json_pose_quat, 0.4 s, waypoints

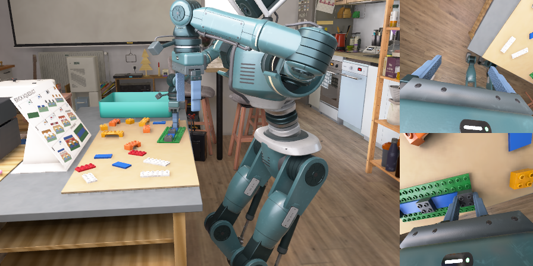R 222 -477 32, 2 1 -100, -42 -91 -1, 31. L 399 276 303, 1 -1 -100, 0 -100 1, 110. Base. Camera 670 1127 487, -32 -90 -29, -94 34 -2
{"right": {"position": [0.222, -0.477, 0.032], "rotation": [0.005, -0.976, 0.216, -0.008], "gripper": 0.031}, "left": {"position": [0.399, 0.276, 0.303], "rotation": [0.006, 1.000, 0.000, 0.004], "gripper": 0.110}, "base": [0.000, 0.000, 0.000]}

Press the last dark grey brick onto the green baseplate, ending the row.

{"right": {"position": [0.223, -0.478, 0.030], "gripper": 0.001}, "left": {"position": [0.401, 0.272, 0.303], "rotation": [0.004, 1.000, 0.000, 0.003]}, "base": [0.000, 0.000, 0.001]}
